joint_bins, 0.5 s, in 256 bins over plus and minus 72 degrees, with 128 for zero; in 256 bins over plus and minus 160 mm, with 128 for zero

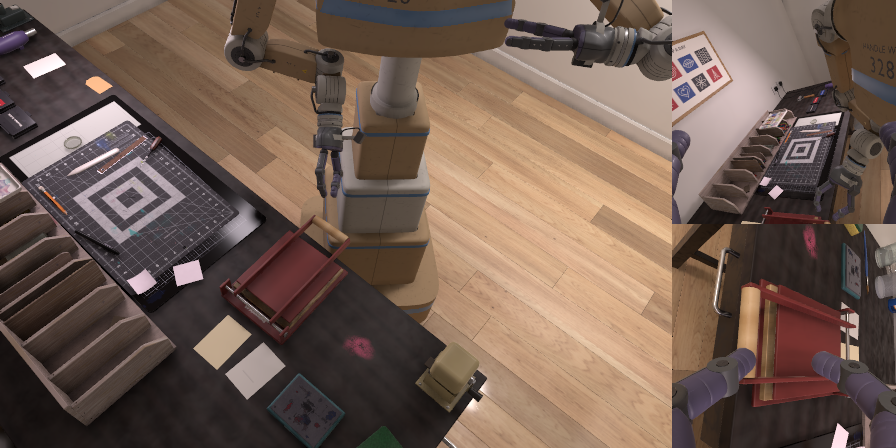R joints -5 24 -80 110 79 -36 32, 288 -184 138, 79 -3 -62, 53 -47 70, 38, tips 0 -28 146, 0 27 146. L joints 60 37 -24 99 -76 48 127, 327 100 597, -32 -94 -7, -87 32 -38, 126, tips 0 75 146, 0 -74 147. Torso joints 655. Camera 1055 -254 1101, -57 7 -82, 5 100 5

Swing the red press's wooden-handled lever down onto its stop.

done
